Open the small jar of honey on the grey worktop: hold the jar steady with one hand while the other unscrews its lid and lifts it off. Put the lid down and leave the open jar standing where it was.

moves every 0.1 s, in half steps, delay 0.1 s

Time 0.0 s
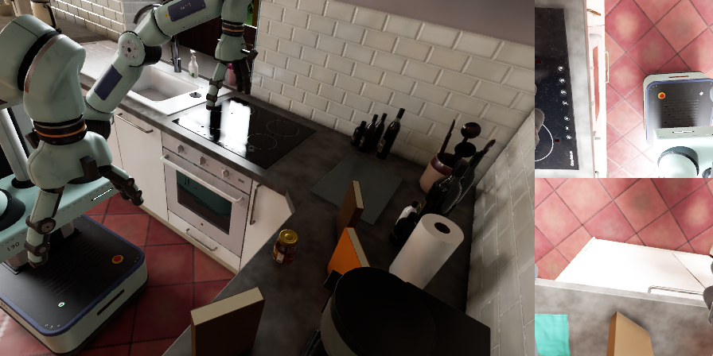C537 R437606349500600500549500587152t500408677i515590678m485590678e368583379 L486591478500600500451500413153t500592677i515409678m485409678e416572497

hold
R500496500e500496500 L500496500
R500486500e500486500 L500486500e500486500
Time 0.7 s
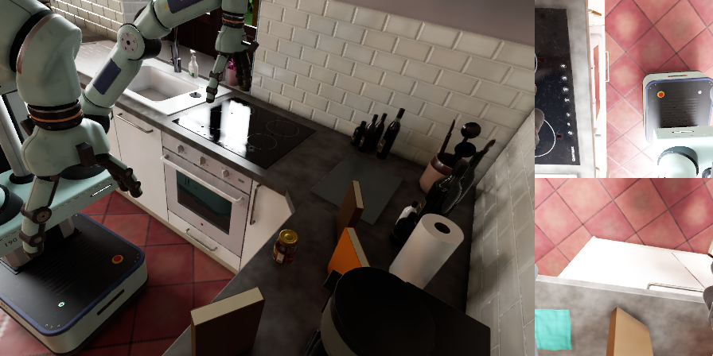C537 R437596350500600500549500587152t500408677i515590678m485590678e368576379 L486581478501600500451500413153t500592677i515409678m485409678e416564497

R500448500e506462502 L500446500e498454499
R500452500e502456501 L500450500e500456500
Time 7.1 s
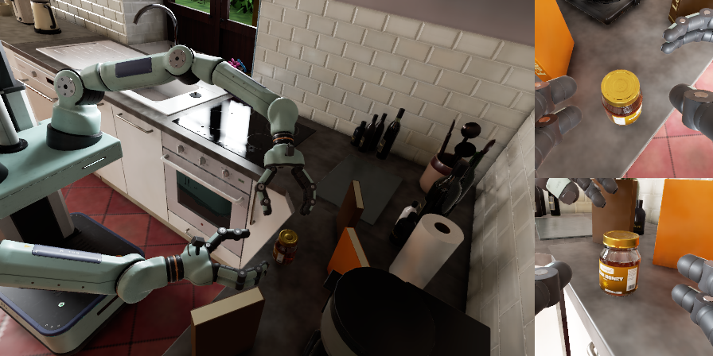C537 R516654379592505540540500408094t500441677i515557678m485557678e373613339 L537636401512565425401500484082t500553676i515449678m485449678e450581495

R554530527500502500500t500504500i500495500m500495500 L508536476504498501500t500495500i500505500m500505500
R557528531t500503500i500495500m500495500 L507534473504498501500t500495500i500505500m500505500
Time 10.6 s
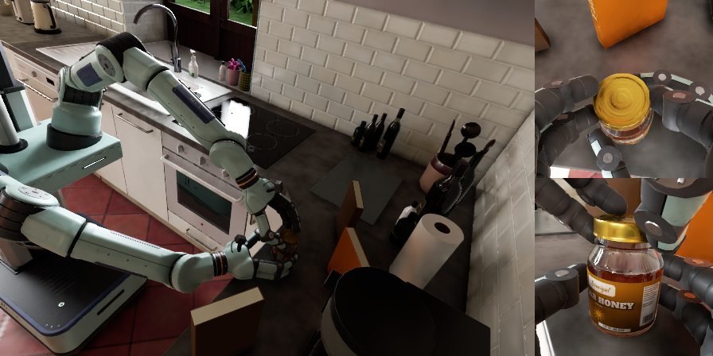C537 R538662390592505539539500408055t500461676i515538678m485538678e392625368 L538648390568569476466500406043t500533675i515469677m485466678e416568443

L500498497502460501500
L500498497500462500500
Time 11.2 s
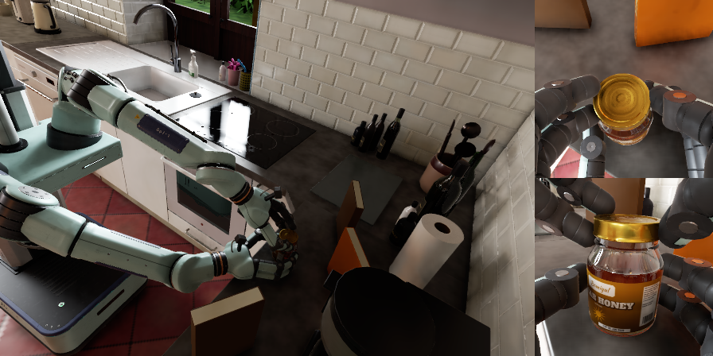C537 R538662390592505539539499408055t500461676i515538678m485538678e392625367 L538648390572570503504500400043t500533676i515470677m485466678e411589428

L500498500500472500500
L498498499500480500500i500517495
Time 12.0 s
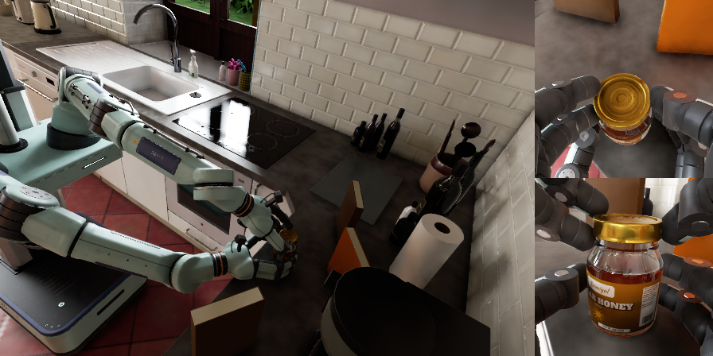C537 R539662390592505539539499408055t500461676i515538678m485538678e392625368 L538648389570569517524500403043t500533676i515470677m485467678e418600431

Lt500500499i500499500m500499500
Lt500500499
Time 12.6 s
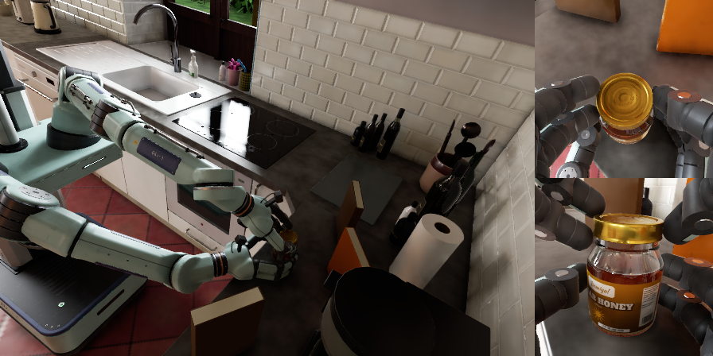C537 R539662389592505539539500408055t500461676i515538678m485538678e393625368 L538648389571569516522500402049t500538676i515468677m485465678e416598430

L499498504501522498500t500509500i500488501m500491500
L499500504502530497500t500510501
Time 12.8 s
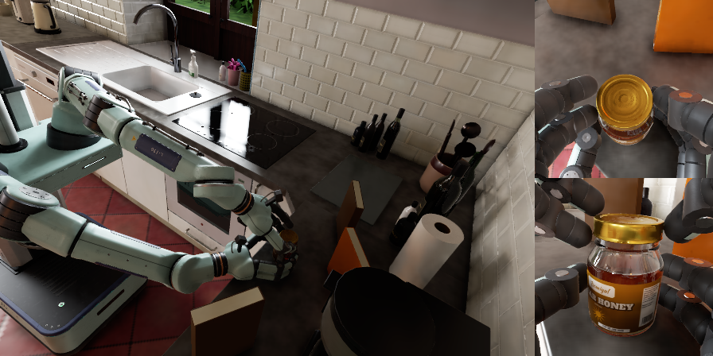C537 R539662389592505539539500408055t500461676i515538678m485538678e393625368 L538648390571569513517501401055t500540676i515464677m485462678e412593428

L498500503502536497500t500505501
L499500504504538495500
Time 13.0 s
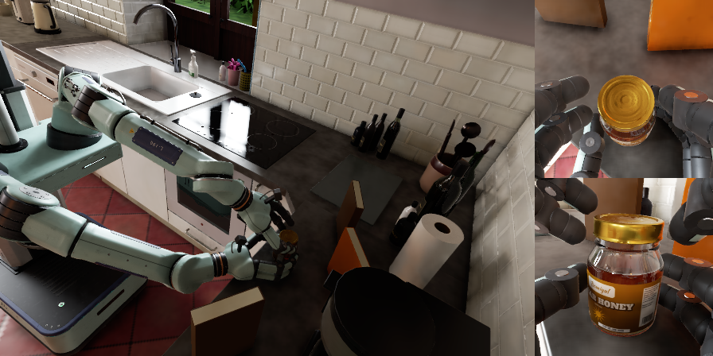C537 R539662389592505539539500408055t500461676i515538678m485538678e393625368 L538648390574568502501502400068t500547676i515457678m485456678e409586428

L498500506504538495500t500499500
L499500504502538497500
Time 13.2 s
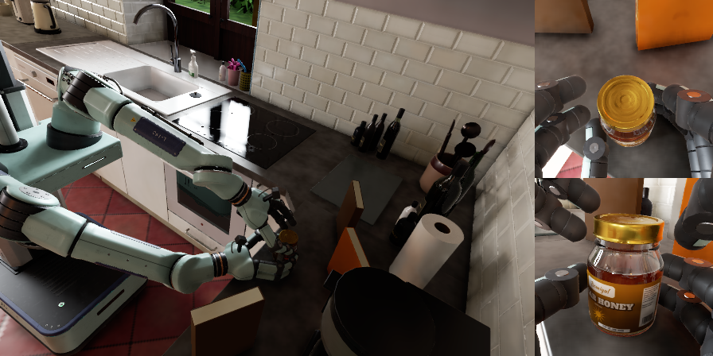C537 R539662389592505539539500408055t500461676i515538678m485538678e393625368 L538648390575566495491503400068t500547677i515456678m485456678e408578430

L501498506502538497500
L502498504501538496500
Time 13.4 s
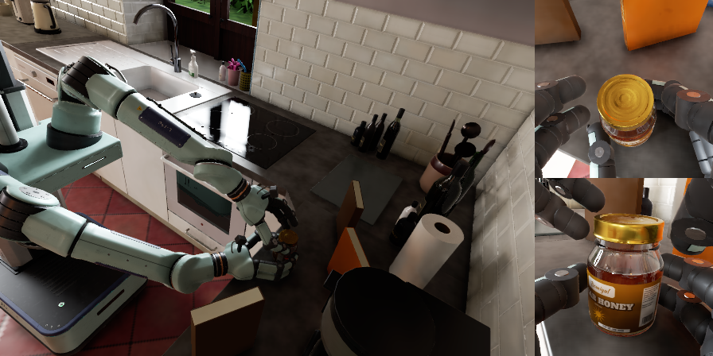C537 R539662389592505539539500408055t500461676i515538678m485538678e393625368 L538648390574565483473505404068t500546677i515456678m485456678e411571436

L502498504501540496500
L502498504501540496500
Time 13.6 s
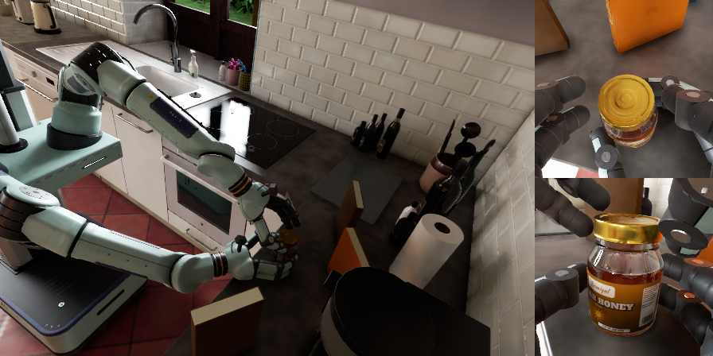C537 R539662389592505539539500408055t500461676i515538678m485538678e393625368 L538648390573564475463506407068t500546677i515456678m485456678e416565444

L504498505501538496500
L502498504500536497500
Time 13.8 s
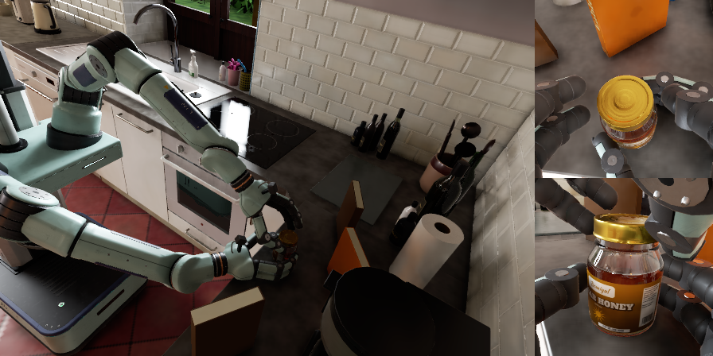C537 R539662389592505539539500408055t500461676i515538678m485538678e392625368 L538648390570563466450507413068t500546677i515456678m485456678e422562454

L502498504500534497500
L504498505498532496500
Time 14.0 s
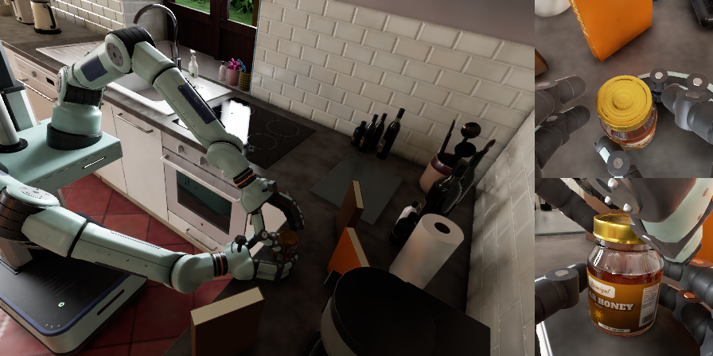C537 R539662389592505539539500408055t500461676i515538678m485538678e392625368 L538648390566562457440509420068t500546677i515456678m485456678e429561465

L505498504498532496500
L505500506498532496500e559530597
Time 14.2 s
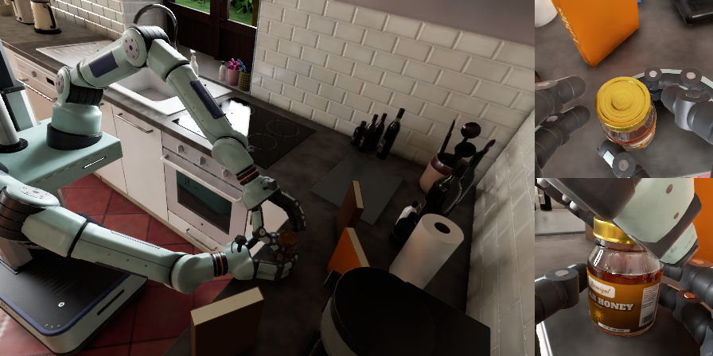C537 R539662389592505539539500408055t500461676i515538678m485538678e392625368 L538648390562561450431510428068t500546677i515456678m485456678e435562474

L505498506497532498500e555540591
L503500502497538498500e558554594
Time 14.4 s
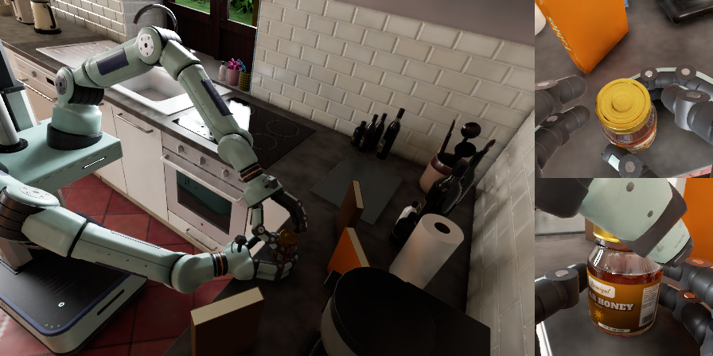C537 R539662389592505539539500408055t500461676i515538678m485538678e392625368 L538647390555560442423511437068t500546677i515456678m485456678e440565482

L507498507496542495500
L507500507496542495500
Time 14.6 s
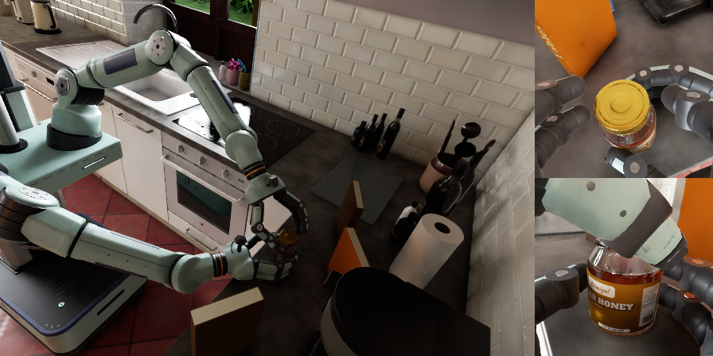C537 R539662389592505539539500408055t500461676i515538678m485538678e392625368 L538647390549559436416512446068t500546677i515456678m485456678e446571492

L506500505498540496500
L506502505497540498500
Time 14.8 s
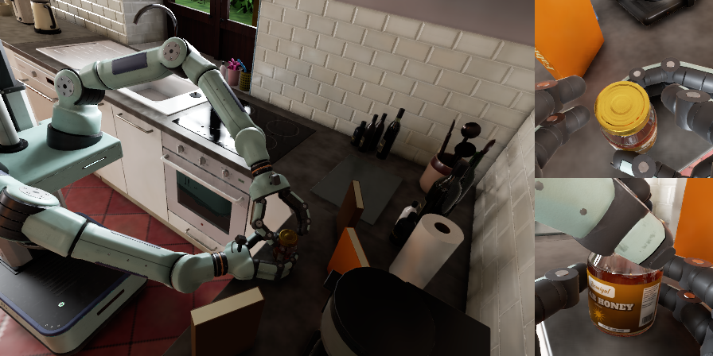C537 R539662389592505539539500408055t500461676i515538678m485538678e392625368 L539646390538557427408514463068t500546677i515456678m485456678e450579497

L506502505495540496500
L505502506495538496500
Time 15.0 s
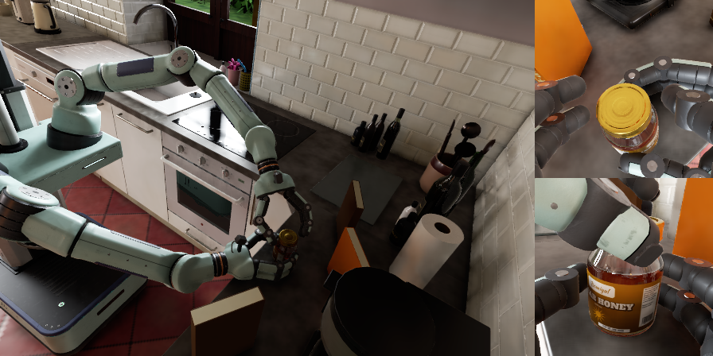C537 R539662389592505539539500408055t500461676i515538678m485538678e392625368 L539646390530556423405514473068t500546677i515456678m485456678e453587499

L503502502495536496500
L503502500497530498500
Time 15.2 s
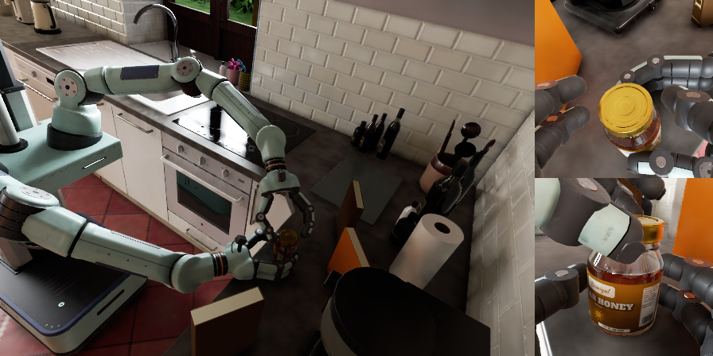C537 R539662389592505539539500408055t500461676i515538678m485538678e392625368 L539646391518554418402516489068t500546677i515456678m485456678e454594497

L503502500497520498500
L500500500498512499500
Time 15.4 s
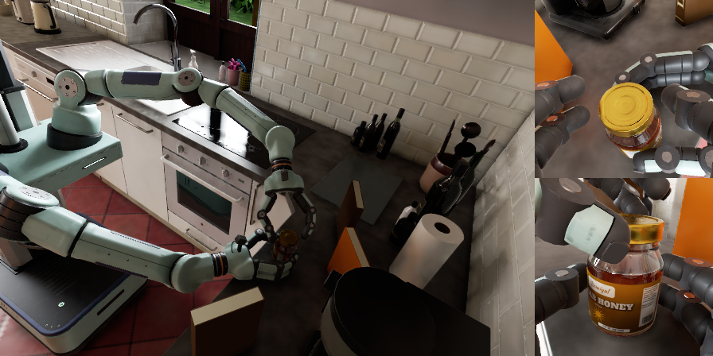C537 R539662389592505539539500408055t500461676i515538678m485538678e392625368 L539647391511553416401516497068t500546677i515456678m485456678e455600493

hold
hold
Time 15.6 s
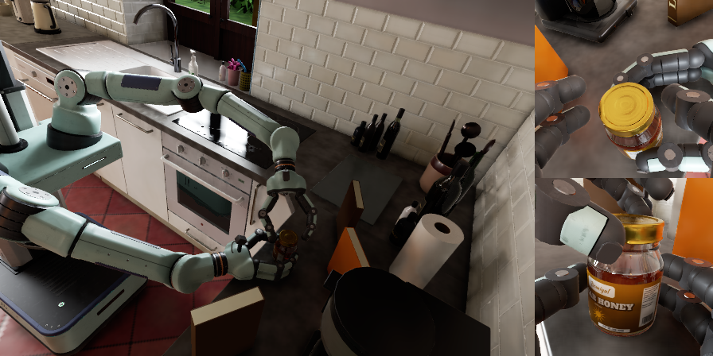C537 R539662389592505539539500408055t500461676i515538678m485538678e392625368 L539647391510553416401516499068t500546677i515456678m485456678e455602491

hold
Lt500498500m500502500
